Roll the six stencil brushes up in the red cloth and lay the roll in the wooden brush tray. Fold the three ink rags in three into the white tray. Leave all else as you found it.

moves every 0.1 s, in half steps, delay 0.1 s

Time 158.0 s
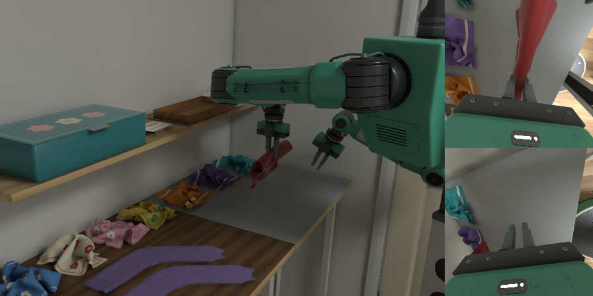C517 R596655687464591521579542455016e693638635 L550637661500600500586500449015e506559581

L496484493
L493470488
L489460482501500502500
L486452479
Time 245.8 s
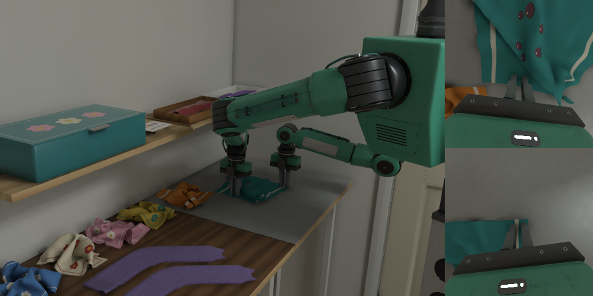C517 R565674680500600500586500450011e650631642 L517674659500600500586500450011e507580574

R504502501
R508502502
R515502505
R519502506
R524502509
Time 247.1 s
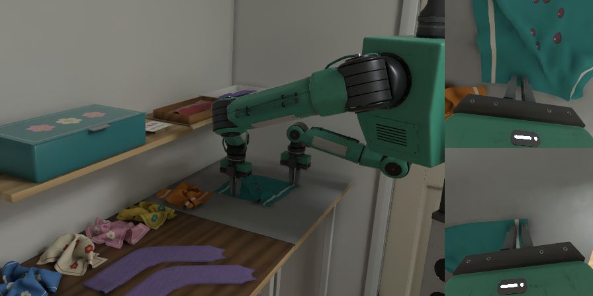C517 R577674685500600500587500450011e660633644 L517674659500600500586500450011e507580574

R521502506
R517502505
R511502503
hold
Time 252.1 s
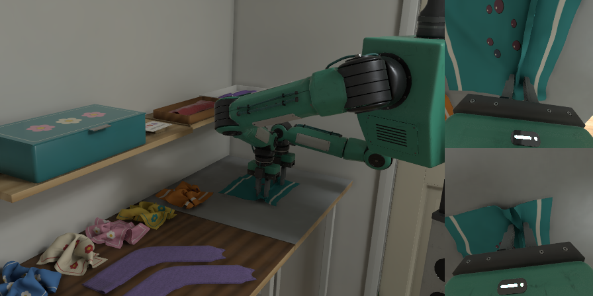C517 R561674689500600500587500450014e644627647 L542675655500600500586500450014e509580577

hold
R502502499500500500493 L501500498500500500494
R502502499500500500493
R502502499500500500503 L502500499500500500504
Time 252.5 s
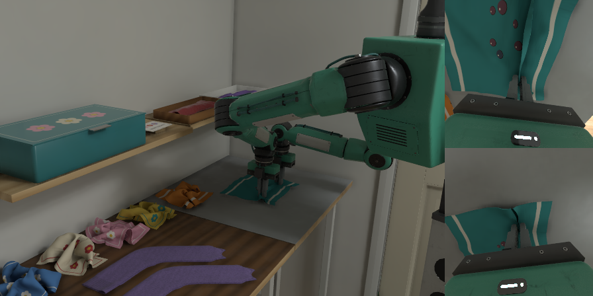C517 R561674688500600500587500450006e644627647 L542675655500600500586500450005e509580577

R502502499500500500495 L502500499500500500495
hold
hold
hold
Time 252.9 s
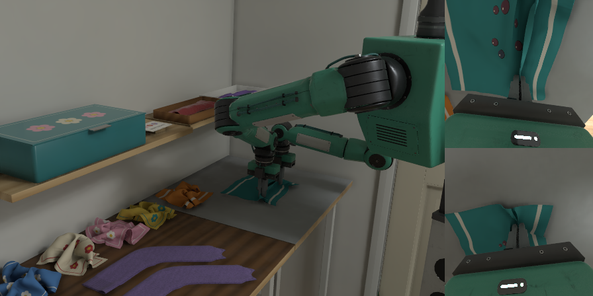C517 R561674688500600500587500450003e644627647 L542675655500600500586500450002e509580577

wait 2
R502500499 L501498498
R502498501 L501494498
R500492500 L500490500
R500484500500502500500 L498484499499498502500
R498476499502502501500 L498476499501498502500
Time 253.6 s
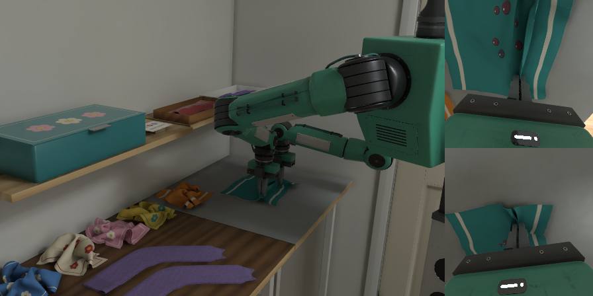C517 R561673688500600500587500450003e644627647 L542673655500600500586500450002e509579577

R498468499503500503500 L498468499503500505500
R496462501504500507500 L496460501504500507500
R495456503505500510500 L495456503505500510500e491468503
R494448505509500511500 L493448504507500512500e490460505
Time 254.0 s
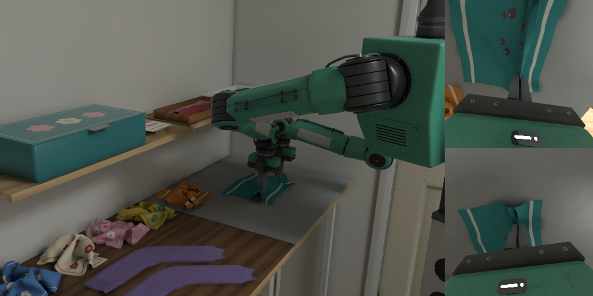C517 R560666689496600502586504449003e645627647 L541666656496600502587505450002e507576576

R493440508510500514500e504500501 L493440508510500514500
R493434510512500516500 L493432510512500516500
R493428510514498517500 L493428510513500519500
R494426513516498517500 L492424512513500519500
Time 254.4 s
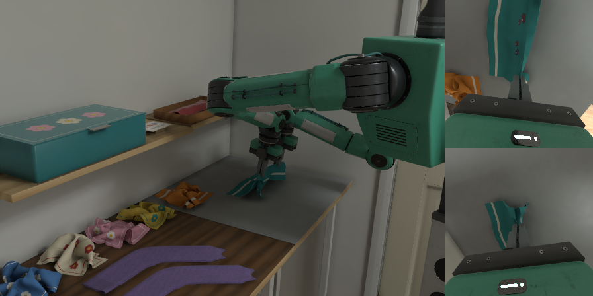C517 R558653691485598511585518451003e647627648 L539653658485598510585518451002e504566576

R493424515516500517500 L494422513513500519500
R492422512516500517500 L492422512513498519500
R492422512516498517500 L492422512513498519500e500450508
R493422515516498517500 L494422513513500519500
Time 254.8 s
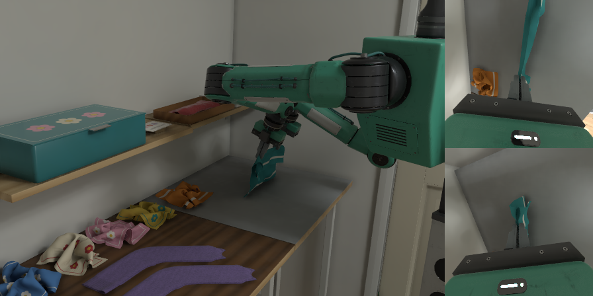C517 R556636694473594522582535455003e649626651 L537636661471594520582535455002e502557577

R495422517514500515500e492488512 L495422515512500516500
R497422518514500510500e487484515 L497424518511498512500
R497424518512498508500 L497424518510500509500
R498424520510498507500 L499424518508500509500
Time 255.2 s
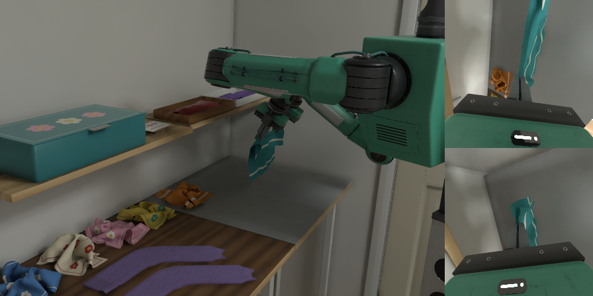C517 R555620698464588531578547460003e648624654 L536619665461588528578548459002e503546578

R502426521509498505500 L500426521506498506500
R502424521508500502500 L502426521506498506500e510464509
R502424521508500502500 L502424521506500506500e510458507
R501424519509498505500 L502424520507500504500e509460505
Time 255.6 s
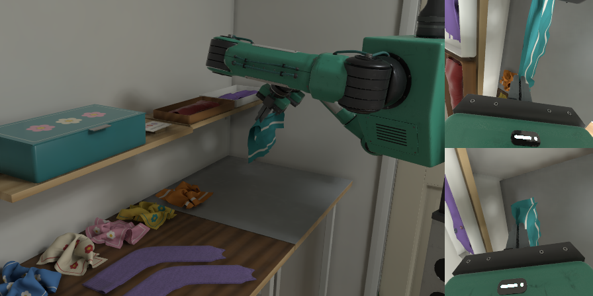C517 R555603703461584536577552463003e645617660 L536603670457584532575554462002e504538579

R502424520509498505500 L501424519507498504500
R502424521509500505500 L500424521506498506500
R500424521510500503500e478464523 L502426521506500506500
R500424521510498503500 L502426520507500504500
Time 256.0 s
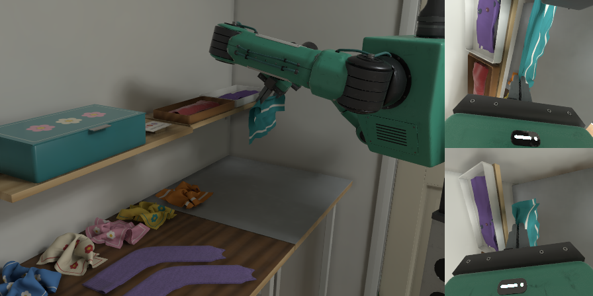C517 R555587708457580542576557468003e642610666 L536587675453581536574558465002e506529580

R501424519509498505500 L501424519507500504500
R502424520509498505500 L501424519506500506500e517464507
R502424521510498503500 L500424521506498506500e520462508
R502426521510500503500 L502424521507498504500e519464506
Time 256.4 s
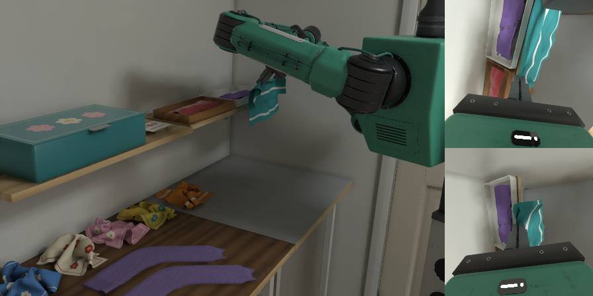C517 R555569714454576547575561474003e637599673 L536569680450577540571563469002e510519582

R500426521509500505500 L500424521507500504500e519472508
R498428520507498504500 L498430520506500506500e518478510
R495434524508498502500 L496436522506500506500e520478510
R491446529506500502500 L490446526
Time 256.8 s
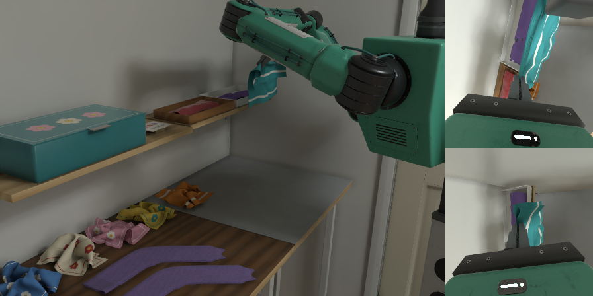C517 R555555718452572550573564477003e635591677 L536555685448574543569566471002e513514582

R484458531503500503500 L482458530504498501500
R479470535503500503500 L477470535
R474478538 L474478538
R473480540 L471482539
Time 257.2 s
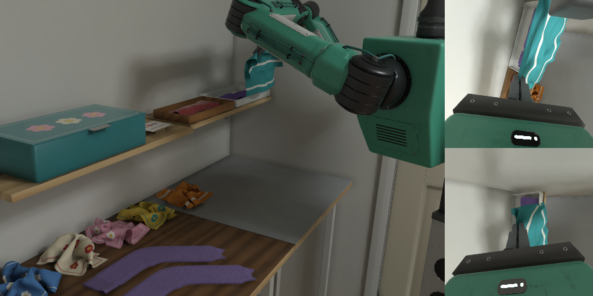C517 R551547726451571551573565479003e632583679 L532547693447572544569567473002e517511585

R474480538 L472482537
R476484532 L476482532
R480486525 L480486525e519502518
R486488519 L485490516
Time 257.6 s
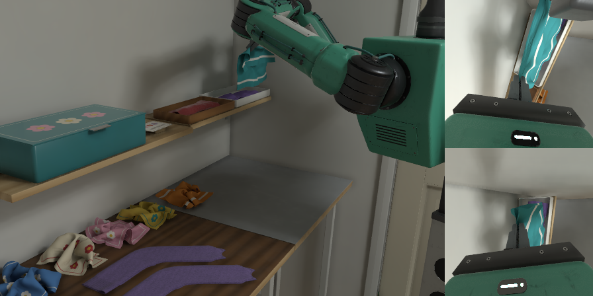C517 R545544735451571551573565479003e629575681 L527544701447573544569567473002e521512589

R493490510 L491492510
R497494503 L497496503
hold
hold
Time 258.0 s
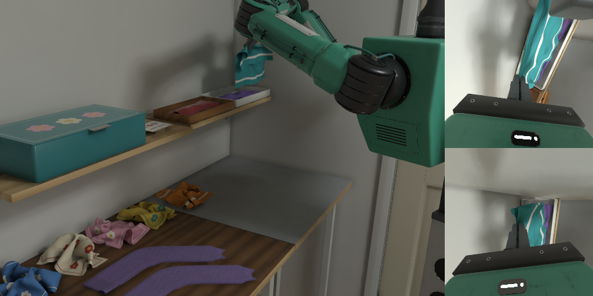C517 R543543737451570552572566479003e628572681 L525543704447572544569567473002e523512591

hold
R501498496501500498500
hold
R501496498 L498498493
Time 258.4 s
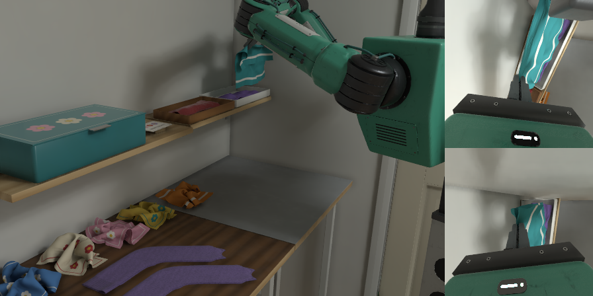C517 R544543737452571552573565479003e628572681 L525543704447572544569567473002e523512591

hold
L500496494
hold
hold
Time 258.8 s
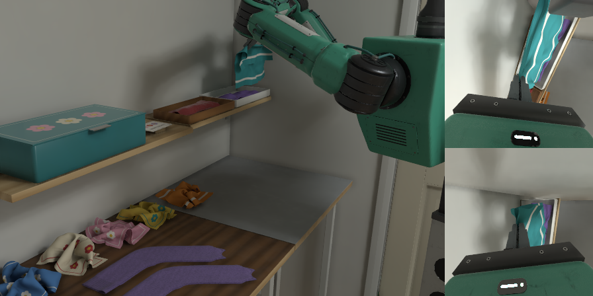C517 R543543737452571552573565479003e627571681 L525543704447572544569567473002e523512591

hold
hold
hold
hold
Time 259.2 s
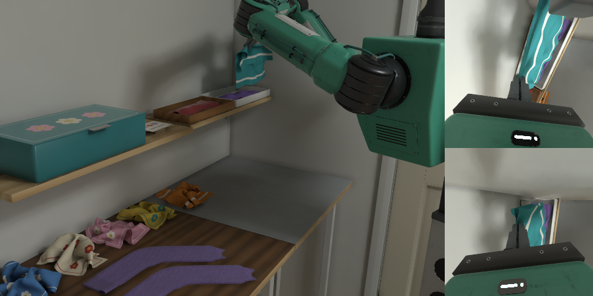C517 R543543737452571551573565479003e627571681 L525543704447572544569567473002e523512591

hold
R501502498 L499502498
R498506499 L496506499
R493512502 L494512500
R491518503 L491518502
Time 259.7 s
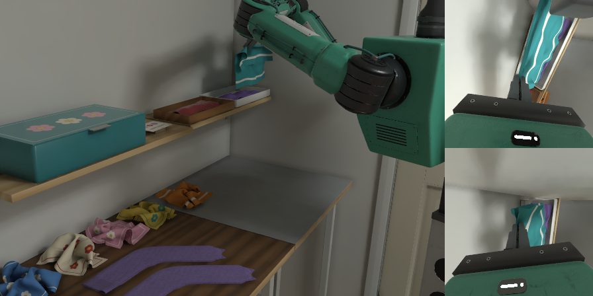C517 R543544738452571552573565479003e627572681 L524544704447572544569567473002e523513591

R489524503 L487524502499502502500
R486526504502500501500 L487528502
R486528504e493516489 L486530504
R486528504 L486528504500500500500
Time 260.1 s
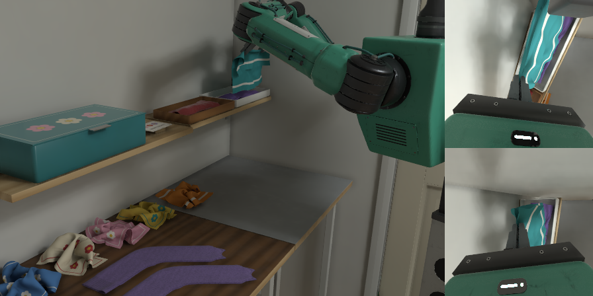C517 R541549739452571552573565479003e627574680 L522549705447572544568568472002e522516591

R486526506 L486526504
R486522506 L486524504
R486520506 L484520506
R484518506 L484516506
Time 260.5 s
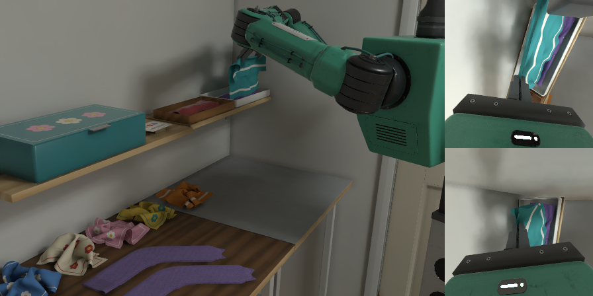C517 R537556741452571552573565479003e626577678 L518556708447572544568567472002e521521593

R484514506 L484514506
R483514507 L482514505
R483514507 L482514505e507512511
R483514507 L481514507e509512511
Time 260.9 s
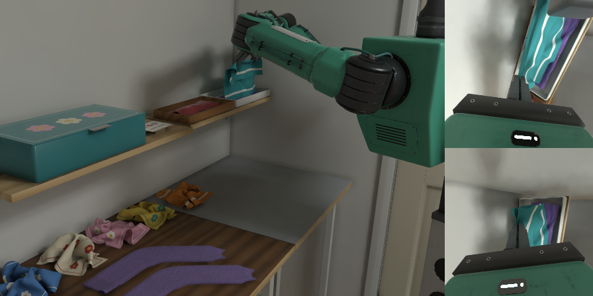C517 R533560743452571552573565479003e624576677 L514560710447572544568567472002e522523594

R483514507 L483514507e509516511
R483514509 L483518507
R483516509 L481518507
R481518509 L479516506
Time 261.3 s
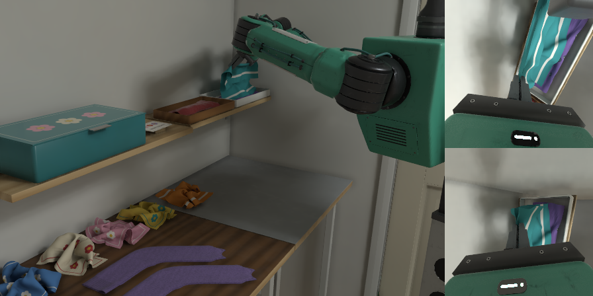C517 R529563745452571552573565479003e623575677 L511563712447572544568567472002e523525595

R481518507 L481516507
R483516507 L481518507
R483518507 L481518507
R481518509 L481516507
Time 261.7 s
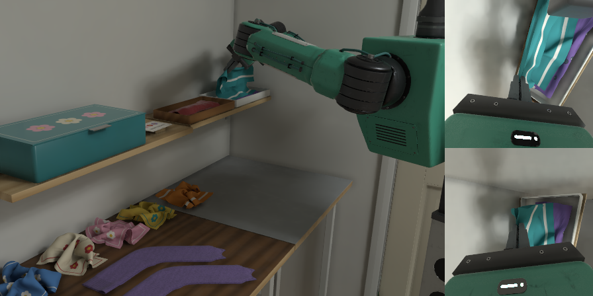C517 R525568748452571552573565479003e621574676 L506568714447572544568567472002e524529597

R481516509 L481518507
R483516509502500501500 L481518507
R483518507 L481516507
R483516507 L482516505
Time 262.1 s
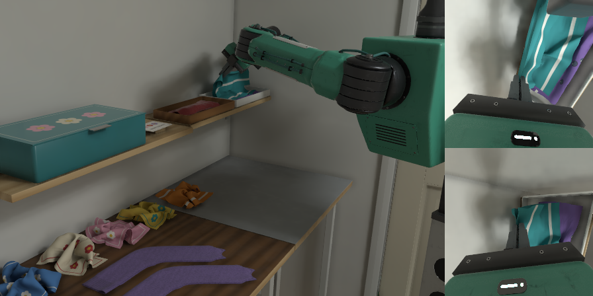C517 R520573751451570552573566479003e617571674 L501573717447572544568567472002e526533599

R486514506 L484516506
R488512505 L486512504
R491506503 L489506501
R496502501 L494504498
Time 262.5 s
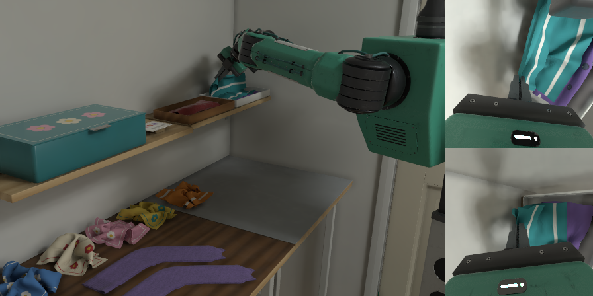C517 R516576753451570552573566479003e615568673 L498576720447572544568567472002e528536601

hold
hold
hold
hold
R499500498 L497498495
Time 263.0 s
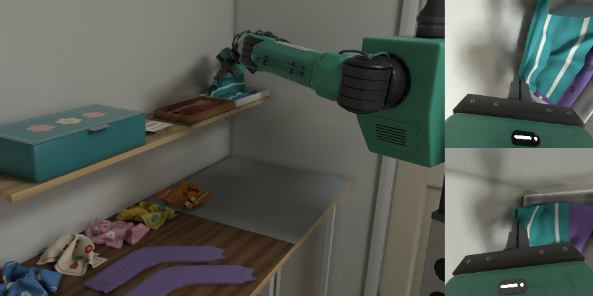C517 R516577753451570552573566479003e615568673 L497577720447572544568567472002e528536601

R498500499 L497500497
R498500499 L496500499
R498500499500498500500 L497500497
R503500497 L502502492
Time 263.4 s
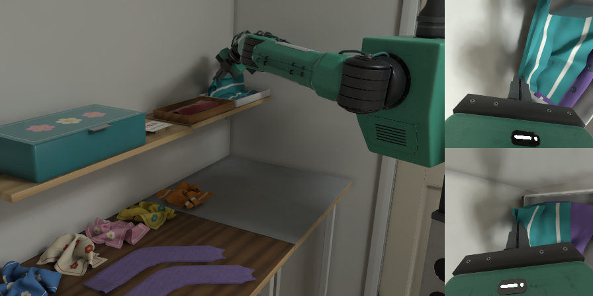C517 R515577754451570552573566479003e614567673 L496577720447572544568567472002e529537602

R511500493 L510502488
R518502489 L517500486
R521502486 L520498483
R524504484 L522502482e494492498
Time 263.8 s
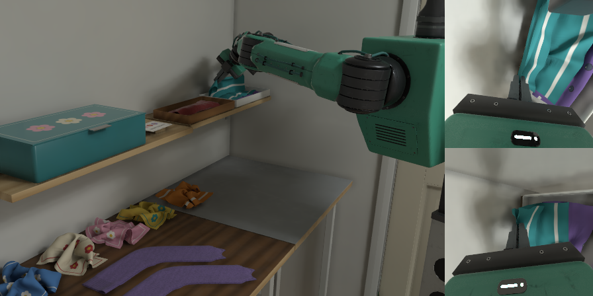C517 R517578752451570551573566480003e617572673 L498578719447572544568568472002e526536600

R526504485 L524504482e495496496
R526506485 L524504482499500498500e496502499
R524508484499502498500 L522508482
R523510486 L522510484499500498500
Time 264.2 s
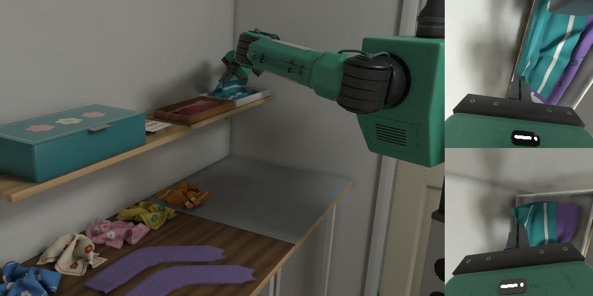C517 R522579750451570551573566480003e621579674 L503579716447573544569567472002e523535597

R521512486499502498500 L519512485499500498500
R521512486499502496500 L519510485499500498500
R521514487497500495500 L519510485497500497500
R518512489497500497500 L517512486497500495500
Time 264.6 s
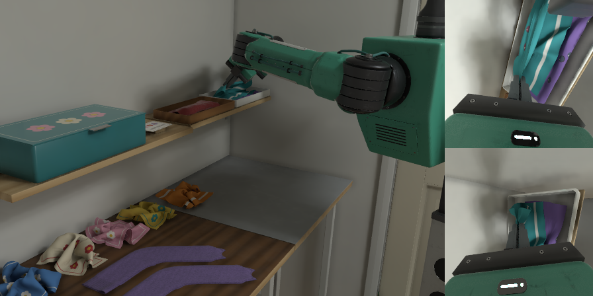C517 R526582747453572551574563478003e624583674 L507582713449574543570565471002e522535596

R516512490499502498500 L516514488
R516514490499502496500 L514514488499500498500
R514514490 L514514490497500497500
R513510491499502498500 L511512491497500495500
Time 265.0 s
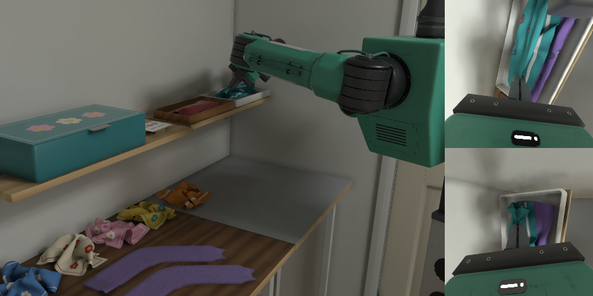C517 R529585745455574550576561477003e626585674 L510585712451576542571563470002e521536596

R511510493499502498500 L509508490
R506506494499500498500 L507506492
R504502495 L504502493
R503500497 L502500494
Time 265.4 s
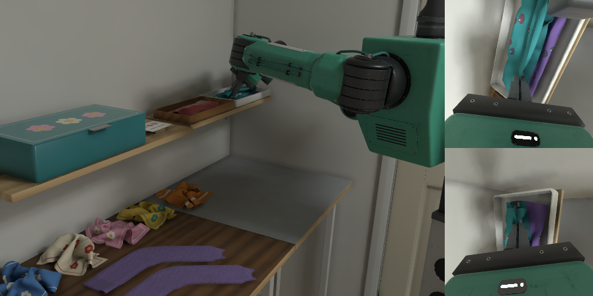C517 R531588744457576549576560476003e627587674 L512588711452578541573561469002e520537595

hold
hold
hold
L502496494
L504496495499502498500
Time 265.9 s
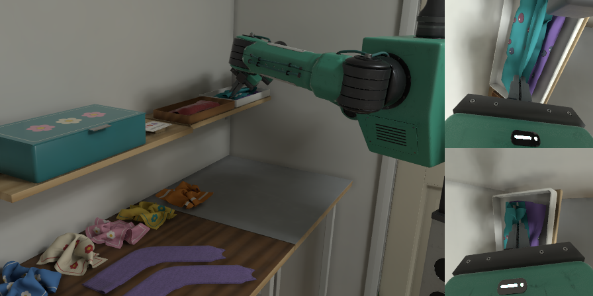C517 R531588744457576549577559476003e627588674 L513588710452578541573561469002e520537595

R503496497501502498500 L506496494
L509496492
L511494491499500498500
R503498497 L511494491
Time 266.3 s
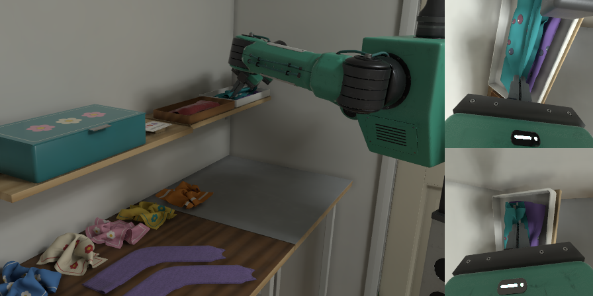C517 R532588744458576549577559475003e627587674 L514588710454579541573560468002e520537595

R503498497501502498500 L511496491499500498500
L511496493499500498500
L506496494
R503498497 L504496493
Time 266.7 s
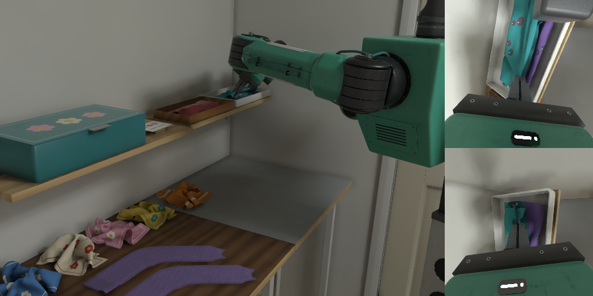C517 R532588744459576550577558474003e627587674 L516587709456580540574558467002e520537595

R503498497500500500500 L504498495501500498500
hold
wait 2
L499496496
L497498497499500502500
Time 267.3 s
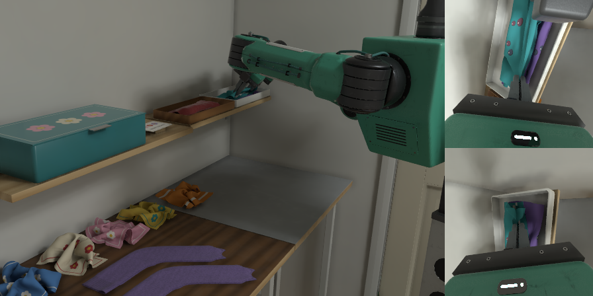C517 R532588744459577549577558474003e627587674 L517587709456580541575557467002e519537595

R501498498 L494498498
R498498499 L494500500
L492500500501500502500
R498498499 L490500499
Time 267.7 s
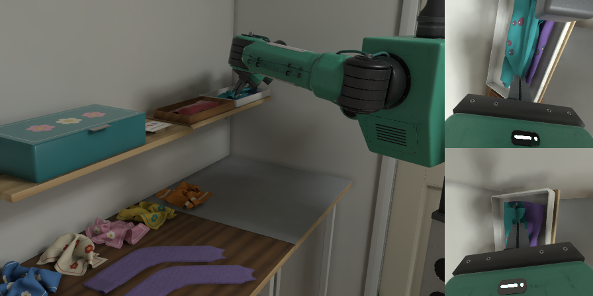C517 R532588744459577549577558474003e627587674 L516588709456580540575558467002e520537595

L490500499
L494500500
L496500501501500502500
R501498498498500499517 L496498499501500502518e508496507
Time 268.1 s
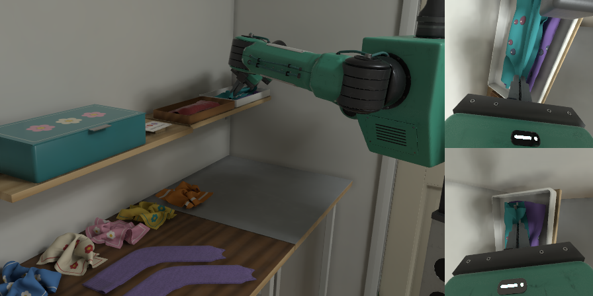C517 R531588744459577550577558474003e626587674 L514588710455579541574559467002e520538595

R501498498 Le506500506
hold
hold
hold
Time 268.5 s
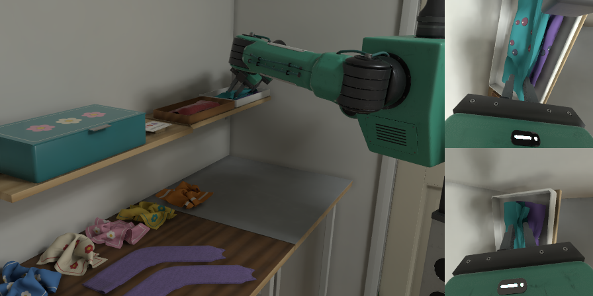C517 R531588744459577549577558474020e626586674 L513588710454579541573560467020e520537595

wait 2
R501494496 L503496497
R504492495 L504492495
R506488494 L505488491
R509484490 L507484490
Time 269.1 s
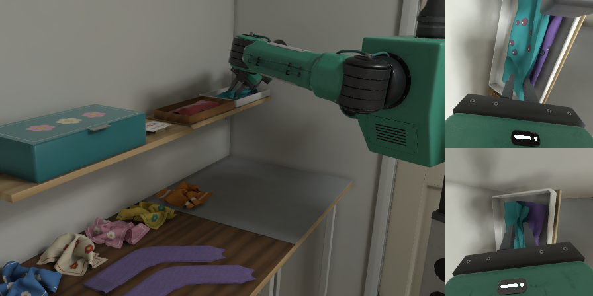C517 R532587744459577549577558474020e626586674 L514587710454579541573560467020e520537595

R510480488 L509480490
R510478488 L510478488
R515476486 L513476485
R517472480 L516474482
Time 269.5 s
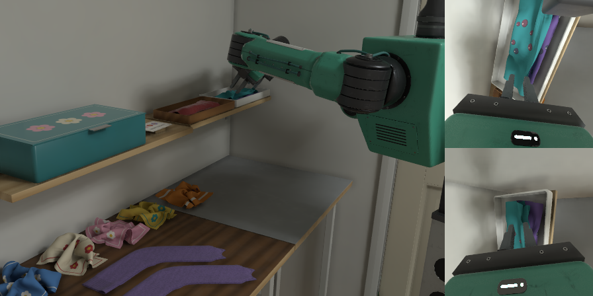C517 R534584742459577549577558474020e627586675 L515584708454579541573560467020e519535594

R521470473 L520470475499500498500
R524468468498500499500e501504498 L524468468e491478489
R527468464 L528468463
R529466461497500497500 L529466459498500499500
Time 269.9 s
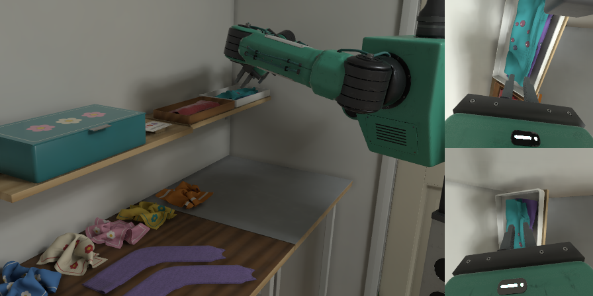C517 R539577736459578548577557473020e629588675 L520577703455579541574559467020e516530591

R531466461497502497500 L529466461497500497500
R529466461 L530466463
R525472466498500499500 L526472464498500499500
R521474471496500499500 L522474469498500499500
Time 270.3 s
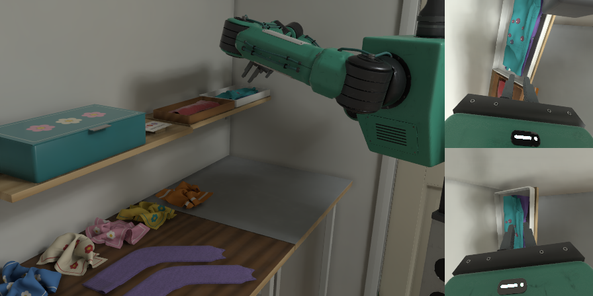C517 R545571728460579547578556472020e631589675 L526571695456580540574558466020e513525587

R515480477 L517480478
R511486485 L511488485e502488499
Le504492501
L501496496
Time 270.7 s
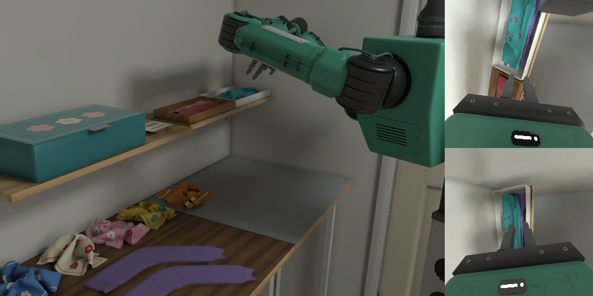C517 R548567724461580546578555471020e631589676 L529567691456581539574557466020e512522585

hold
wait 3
R501498496
R500498494
hold
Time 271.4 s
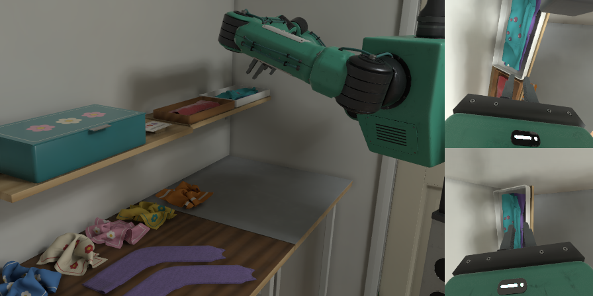C517 R548567724461580546578555471020e631589676 L529567691456581539575557466020e512521585

hold
hold
R503500497 L503506490501500498500
R508506494 L506516481501498496500
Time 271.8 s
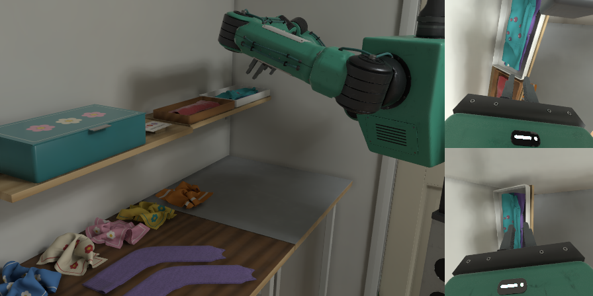C517 R548567724461580546578555471020e631589676 L529567691456581539575557466020e512521585

R512512489498500501500 L510528467502496494500
R517518486 L515540457503494490500
R520522483498500501500 L518552447502492488500
R522528482497500503497 L520560441504490487497
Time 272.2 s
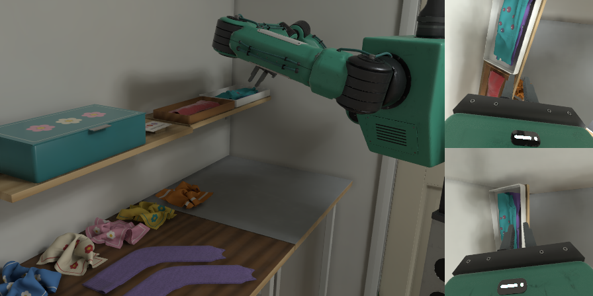C517 R551572722460580545578555470020e634594675 L532577682460583538580552470020e506527580

R520532483 L513562443505488485500
R517534484496500501500 L508564446505486483500e467540465
R515536486494502498500e508526486 L497566453508484481500e469544464
R514540488494502498500e508526486 L489568459510482480500e469552459
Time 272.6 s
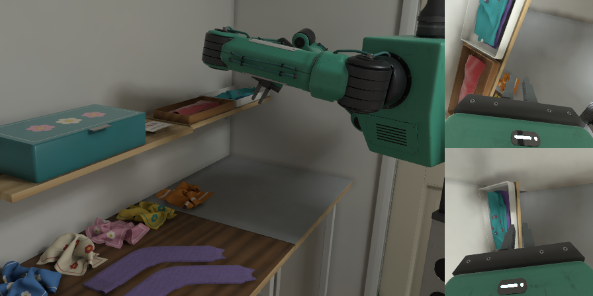C517 R555580719460581543577555468017e639601672 L534591671467586539588543482017e499535572

R510542488495500496500e510524486 L481570465513482479500e470558455
R509542490495500496500 L478568468515480477500e470558453
R507544490495502496500 L476570468515478477500
R509544490495502496497 L476568470513478477497
